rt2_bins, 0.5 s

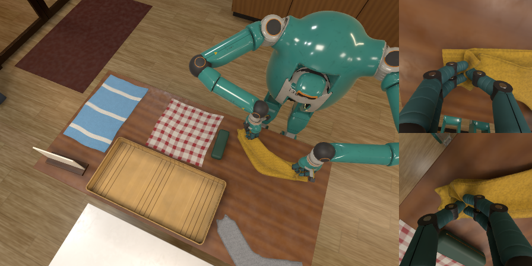R 334 -162 837, -2 0 -100, 65 76 -1, 0, tips 0 -9 145, 12 4 146, -12 3 147. L 423 112 833, 1 2 -100, 19 -98 -1, 0, tips 0 9 145, 12 -4 147, -12 -4 146. Base. Camera 896 -189 1878, -41 -17 -90, -39 92 0

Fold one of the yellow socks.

0 122 127 121 128 128 126 254 128 128 128 128 128 128 128 128 128 122 127 121 128 128 128 255 128 128 128 128 128 128 128 128 128 128 128 128
